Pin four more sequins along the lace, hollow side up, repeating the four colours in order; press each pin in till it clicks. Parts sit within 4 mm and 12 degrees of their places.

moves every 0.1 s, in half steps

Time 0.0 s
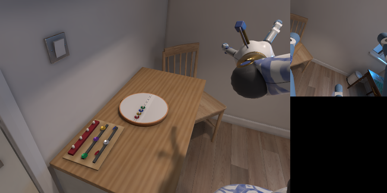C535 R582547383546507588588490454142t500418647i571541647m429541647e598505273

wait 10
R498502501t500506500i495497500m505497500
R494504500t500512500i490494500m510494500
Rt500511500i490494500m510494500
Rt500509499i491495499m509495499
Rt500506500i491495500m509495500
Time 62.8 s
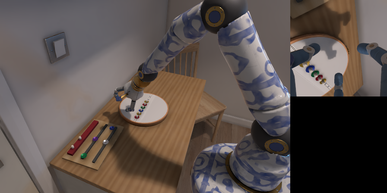C535 R478630423462583541479449583075t500454646i539523647m461522647e543519360

R442506447505520486500
R445508449506522484500
R448512454509522481500
R457518462511522480500
R467520470514520482500
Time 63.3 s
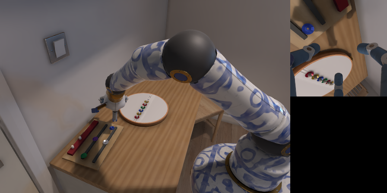C535 R466634412484584552488446583075t500454646i539523647m461522647e521534331

R478518481513518486500
R489512491510512491500
R497506497
hold
hold
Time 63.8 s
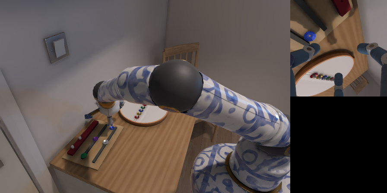C535 R464636410493582557491442581075t500454646i539523647m461522647e515544321

R504518499
R506532498
R504536499
R502530499
R502524499
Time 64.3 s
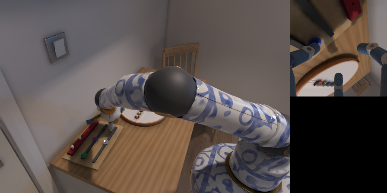C535 R465643410493582557490442581075t500454646i539523647m461522647e513547322

R501518502
R496508509
R492504517499500498500
R494504524t500497501
R501502527500500500500
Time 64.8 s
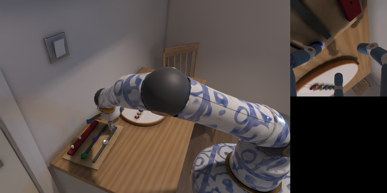C535 R464645413493582557490443581073t500458646i539523647m461522647e512549325

R505494517t500495501
R502488508
R501484502t500496501
R500484500t500501500
R500490500
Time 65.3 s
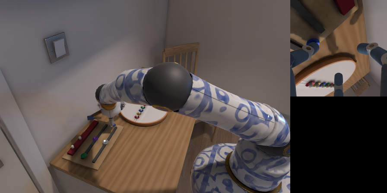C535 R464642415493582557490443581076t500453647i539523647m461522647e513548326

hold
hold
hold
R501498498494502500500t500506495i495497495m505497494
R500498494484504500500t500510491i490494489m510494488
R500498492475504500500t500512488i489493487m511494487
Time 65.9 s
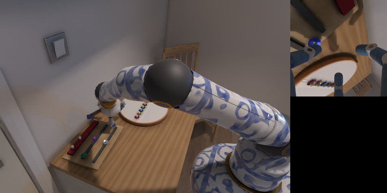C535 R464641414494585553491447584063t500460643i534520642m466519642e513546329

R501498489471506500500t500512490i490494490m509495491
R500498485466506499500i491495495m509495496
R499500482466506499500t500505497i492496498m508495498
R500504484466508499500i495497499m505497499
R502508483466508499500t500503500i497498500m503498500
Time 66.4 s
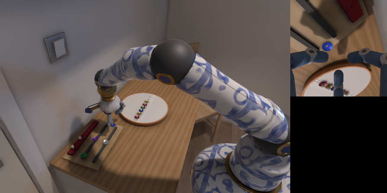C535 R464642409497596527496473596035t500472633i521512632m479512632e516541343

R501508489466506499500i500499500m501500500
R500508494466506499500t500502498i494496497m506496497
R501508498472506497500t500502500i499500500m501500500
R500508500479506497500t500503499i497499499m503498499
Rt500506498i494497497m506497497
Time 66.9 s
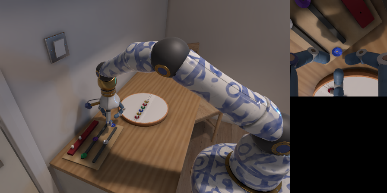C535 R465644407500600502502498600027t500476632i518510631m483510632e517545355

Rt500501500i501500500m499500500
Rt500500501i503502502m497502502
hold
R502502501
R504516501
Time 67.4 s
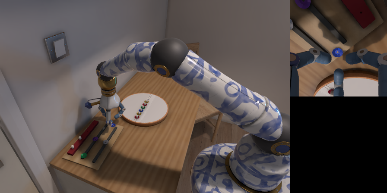C535 R465645407500600500502500600028t500478632i519511633m481511633e517545356

R506530500
R504538501m499500500
R502538501
R502532499
R500520500
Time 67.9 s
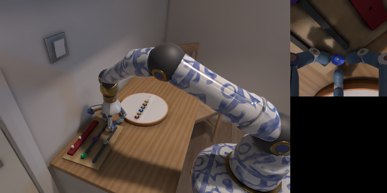C535 R466654407500600500502500600029t500478632i519511633m480511633e515549358

hold
hold
R500506500500500500500
Rt500504501i497498500m504498500
Rt500505501i496497500m505497500
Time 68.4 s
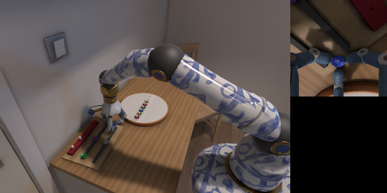C535 R466654407500600499502501600028t500478632i519511633m481511633e515550358

Ri496497500
Rt500505500i496497500m505497500
Rt500504500i495497500m504498500
Rt500502500m501500500
Rt500501498i497499498m503499498
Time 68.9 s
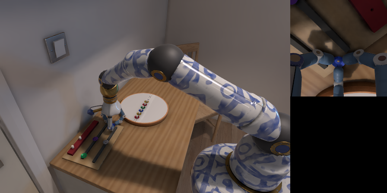C535 R465654407500600500502500600018t500483633i515508633m486508633e515550358

Rt500503497i495498496m505497496
hold
R502504499t500502499i497499498
hold
hold
hold
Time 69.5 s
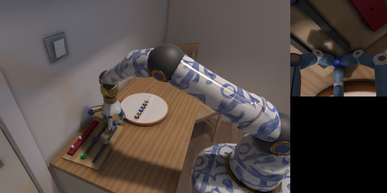C535 R466654407500600500502500600016t500483632i513507631m486508632e515550358

hold
R502496499
R502488499501498502500
R502478501504496507500t500501500i498500499m503498499
R505470503509492512500
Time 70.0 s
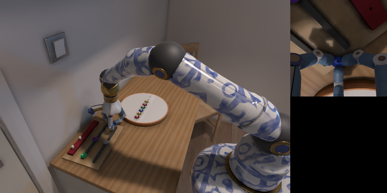C535 R466652407498600501501499600016t500483632i513507632m486508632e516547357

R510460508513486519500
R519452516519482524500
R528446528521482525500
R537448536523482525500
R544456546527484522500
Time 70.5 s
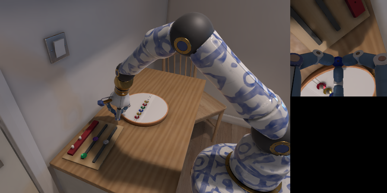C535 R471640413476596516488481597016t500483632i513508632m486507632e529529356

R547466552528484519500
R550478555532484518500
R553486558533486514500
R553490558526486503500
R551494559516486491500
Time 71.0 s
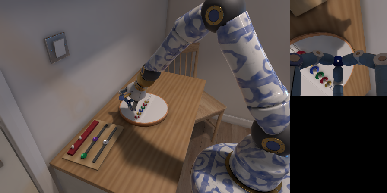C535 R484634428461585536479454586016t500483632i514508632m487507632e547520367

R548498562503486481500
R546502562492486471500i498498499m503499498
R548504562487484466500t500502499
R548508562485484467500t500502498m504498497e470536527
R550514561481484470500i497498498e475546544
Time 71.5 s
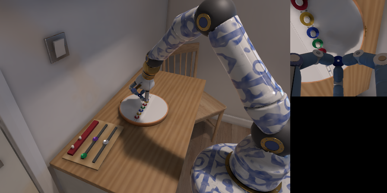C535 R497634444478594526456467584016t500483632i514508632m487507632e543525373

R545522558480484472500
R538526550477482475500m503498498
R529530540475482478500
R519528524479486483500t500502499i497499499m502499499
R510522514484490488500t500501499i498499499
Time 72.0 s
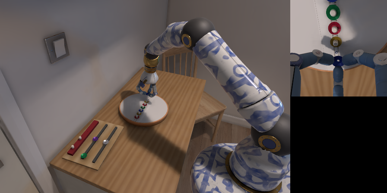C535 R507641455497600504440495580016t500482632i514507632m487507632e540541388

R503512505492494492500
hold
hold
R500500500501500502500
hold
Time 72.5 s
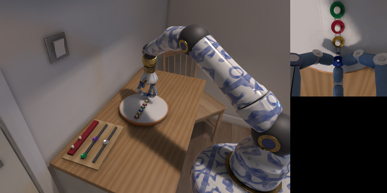C535 R507643456500600500437500578016t500482632i514507632m487507632e539545390

hold
R500512500
R501524502
R501530502
R500526500
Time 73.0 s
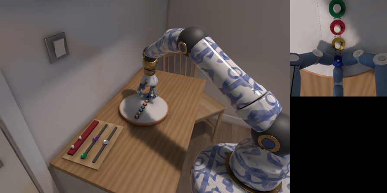C535 R507647456500600500437500578016t500482632i514507632m487507632e539547391

R500520500
R500514500
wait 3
Rt500501500i499500500m501500500
Rt500499500i501500500m499500500
Rt500498500i501501500m499501500
Rt500497500i502501500m498501500
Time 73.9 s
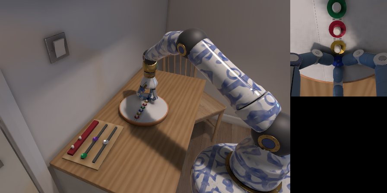C535 R507650456500600500437500578017t500482632i514507632m486507632e538548392

Rt500497500i503502500m497502500
hold
Rt500500501m497502500
R500496500i501501501m498502501
R500484500i501501501
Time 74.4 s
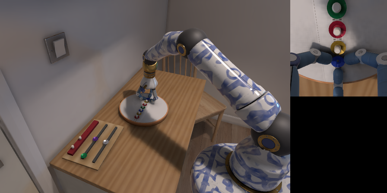C535 R507650456500600500437500578024t500479632i517509632m483509632e538548392

R499468496
R488454485505496505500
R473446470513494509500
R455448450520490513500
R443454437524488518500
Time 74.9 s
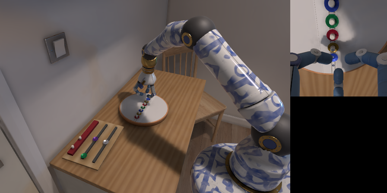C535 R502639450493599509434489575025t500479633i518510632m482510632e540536383

R435466428525486522500
R434478425525486522500
R432488423523486523500
R432494423521486525500
R432498425520486528500
